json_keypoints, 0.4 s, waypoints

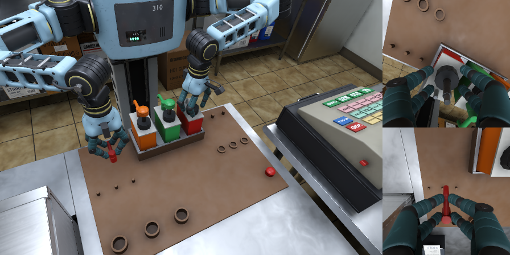R 457 -236 181, 6 0 -100, 1 100 0, 3, tips 19 -10 129, 19 9 129, -19 14 131, -19 -14 131. L 382 56 161, -1 0 -100, 44 -90 0, 42, tips 20 30 131, 19 -28 131, -19 -29 131, -19 30 131. Base. Camera 862 -257 703, -55 36 -75, 46 88 9
{"right": {"points": [449.3, -236.1, 301.0, 456.7, -247.0, 181.2, 456.9, -224.2, 181.3], "thumb": [18.5, -9.5, 129.1], "index": [18.6, 9.4, 129.3], "middle": [-18.6, 13.8, 131.0], "ring": [-18.6, -13.6, 131.1]}, "left": {"points": [383.1, 56.2, 281.2, 395.9, 28.0, 161.1, 368.3, 83.6, 161.2], "thumb": [19.9, 29.9, 131.0], "index": [18.6, -28.4, 130.9], "middle": [-18.6, -29.1, 130.6], "ring": [-18.6, 29.5, 131.1]}, "base": [0.0, 0.0, 0.000]}

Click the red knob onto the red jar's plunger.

{"right": {"points": [421.4, -162.9, 373.7, 425.7, -173.0, 253.8, 425.8, -153.0, 253.7], "thumb": [18.5, 4.5, 123.1], "index": [18.6, -14.0, 115.8], "middle": [-18.6, -15.2, 114.0], "ring": [-18.6, 16.4, 114.1]}, "left": {"points": [406.5, 74.2, 339.8, 432.6, 52.0, 220.5, 386.2, 95.2, 219.2], "thumb": [18.6, 29.4, 131.1], "index": [18.6, -30.1, 130.9], "middle": [-18.6, -30.2, 131.7], "ring": [-18.6, 29.9, 131.2]}, "base": [0.0, -0.1, 0.000]}
